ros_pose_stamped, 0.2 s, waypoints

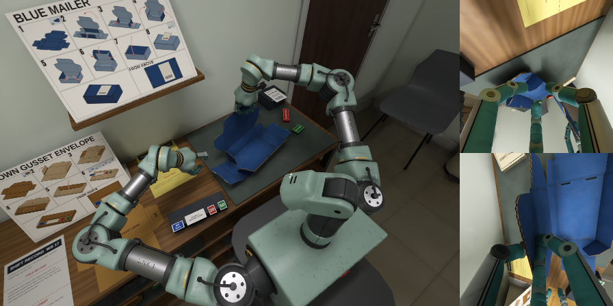R 594 -161 234, 29 8 -95, -88 42 -23, 5, tips 0 -9 146, 14 -3 147, 8 2 140. L 518 90 151, 27 -59 -76, 95 27 12, 33, tips 0 25 146, 21 -12 146, -21 -12 146. Base. Camera -42 234 862, 57 -29 -77, -52 -85 -6
right_pose: {position: {x: 0.5942, y: -0.1614, z: 0.2338}, orientation: {x: -0.538, y: 0.829, z: -0.043, w: 0.144}}
right_gripper: {position: 0.0051}
right_thumb: {thumb_x: 0.0000, thumb_y: -0.0094, thumb_z: 0.1457}
right_index: {index_x: 0.0138, index_y: -0.0034, index_z: 0.1466}
right_middle: {middle_x: 0.0079, middle_y: 0.0018, middle_z: 0.1402}
left_pose: {position: {x: 0.5181, y: 0.0899, z: 0.1515}, orientation: {x: 0.583, y: 0.736, z: -0.158, w: 0.306}}
left_gripper: {position: 0.0328}
left_thumb: {thumb_x: 0.0000, thumb_y: 0.0246, thumb_z: 0.1465}
left_index: {index_x: 0.0210, index_y: -0.0117, index_z: 0.1462}
left_middle: {middle_x: -0.0210, middle_y: -0.0125, middle_z: 0.1462}
base: {forward: 0.0000, left: 0.0000, turn_left: 0.000}

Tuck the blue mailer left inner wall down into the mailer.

right_pose: {position: {x: 0.5961, y: -0.1607, z: 0.2334}, orientation: {x: -0.485, y: 0.864, z: -0.046, w: 0.128}}
right_gripper: {position: 0.0421}
right_thumb: {thumb_x: 0.0000, thumb_y: 0.0189, thumb_z: 0.1255}
right_index: {index_x: -0.0282, index_y: -0.0167, index_z: 0.1100}
right_middle: {middle_x: 0.0300, middle_y: -0.0176, middle_z: 0.1107}
left_pose: {position: {x: 0.5211, y: 0.0712, z: 0.1535}, orientation: {x: 0.410, y: 0.864, z: -0.135, w: 0.260}}
left_gripper: {position: 0.0329}
left_thumb: {thumb_x: 0.0000, thumb_y: 0.0247, thumb_z: 0.1465}
left_index: {index_x: 0.0212, index_y: -0.0117, index_z: 0.1462}
left_middle: {middle_x: -0.0212, middle_y: -0.0125, middle_z: 0.1461}
